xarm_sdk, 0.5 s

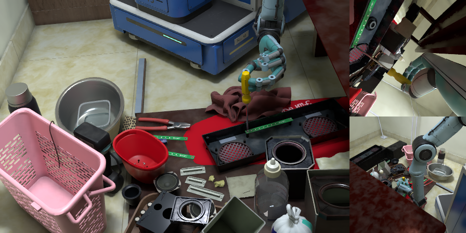R 497 530 226, 100 -9 1, 9 100 -4, 17, tips 18 39 148, 29 74 149, 7 73 149, -12 51 66, -26 49 61. Camera 1322 1165 1002, -50 -58 -65, -70 71 -10
arm.set_servo_cartesian([497.4, 529.9, 226.3, -71.8, 87.7, -76.9])
arm.set_gripper_position(124)
arm.move_thumb(18.5, 39.0, 147.7)
arm.move_index(28.7, 73.8, 149.2)
arm.move_middle(6.8, 73.1, 148.9)
arm.move_ring(-11.9, 51.5, 66.3)
arm.move_little(-26.2, 49.4, 61.0)

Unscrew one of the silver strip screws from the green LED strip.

arm.set_servo_cartesian([498.3, 529.8, 223.9, -75.2, 88.0, -62.3])
arm.set_gripper_position(12)
arm.move_thumb(23.1, 69.0, 135.7)
arm.move_index(25.6, 55.2, 142.3)
arm.move_middle(6.9, 60.2, 142.9)
arm.move_ring(-12.1, 51.8, 66.0)
arm.move_little(-25.3, 48.6, 61.7)
